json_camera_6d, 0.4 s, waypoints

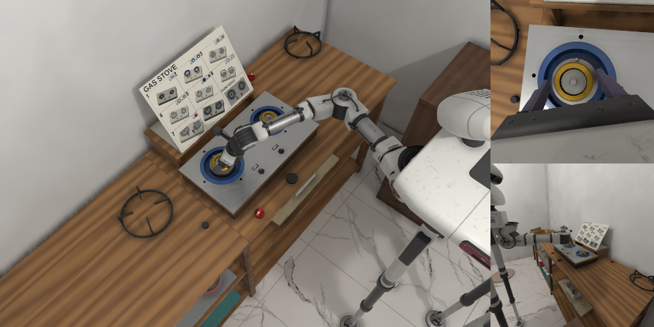R -92 -15 1598, -42 32 85, 38 -79 48, 87. Base. Camera 2263, -6 -53 -85
{"arm": {"position": [-0.092, -0.015, 1.598], "rotation": [-0.825, -0.522, -0.216, 0.375, -0.792, 0.482], "gripper": 0.087}, "base": [0.000, 0.000, 0.000]}

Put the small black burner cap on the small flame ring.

{"arm": {"position": [-0.110, 0.021, 1.540], "rotation": [-0.754, -0.641, -0.144, 0.538, -0.728, 0.424], "gripper": 0.087}, "base": [0.000, 0.000, 0.001]}
